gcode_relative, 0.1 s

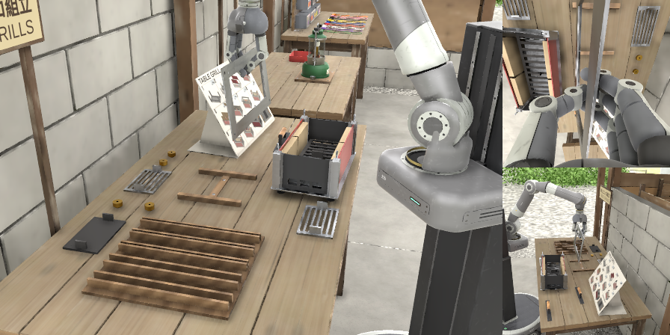R 345 -521 349, 4 -3 -100, 80 -59 5, 0, tips 0 -4 172, 30 -1 174, 0 11 180, -30 -2 174. Base. Camera 826 925 724, -30 -86 -41, -95 32 1

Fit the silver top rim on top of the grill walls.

G91 G1 X-23.2 Y-1.0 Z-0.7
M100 (thumb) 0.0 1.1 -0.5
